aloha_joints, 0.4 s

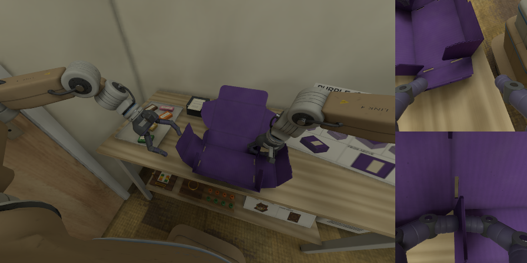R joints 104 6 -117 75 -57 7 71, 507 -103 44, 22 10 -97, -2 99 10, 0, tips 0 -10 128, 0 5 130. L joints 95 68 -89 117 -55 24 132, 369 224 144, 8 -66 -75, -95 17 -26, 77, tips 0 47 146, 0 -47 147. Torso joints 427. Base. Head 19 45. Camera 105 29 519, 66 23 -71, 33 -94 0
[1.667, 1.186, -1.562, 2.040, -0.964, 0.414, 2.301, 0.61, 0.000, 0.047, 0.146, 0.000, -0.047, 0.147, 1.810, 0.109, -2.048, 1.310, -1.000, 0.128, 1.245, 0.00, 0.000, -0.010, 0.128, 0.000, 0.005, 0.130, 0.427, 0.000, 0.000, 0.000, 0.338, 0.786]

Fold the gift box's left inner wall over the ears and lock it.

[1.609, 1.305, -1.554, 2.074, -0.894, 0.438, 2.351, 0.61, 0.000, 0.046, 0.146, 0.000, -0.046, 0.147, 1.798, 0.108, -2.054, 1.301, -0.989, 0.129, 1.236, 0.00, 0.000, 0.004, 0.119, 0.000, -0.017, 0.113, 0.427, 0.000, 0.000, 0.000, 0.336, 0.786]
